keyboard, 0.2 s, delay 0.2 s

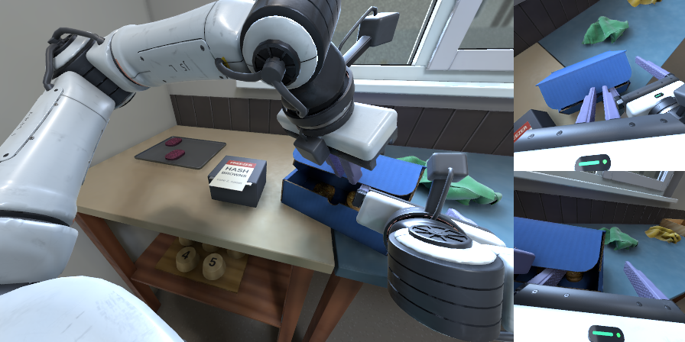R 295 238 262, 58 36 73, 78 0 -63, 123. L 165 176 269, 55 74 39, 58 0 -81, 16. Base. Head 34 33. Camera 350, 0 54 84, 100 0 0

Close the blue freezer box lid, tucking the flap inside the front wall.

R> a18 r9 s23 q2 j1
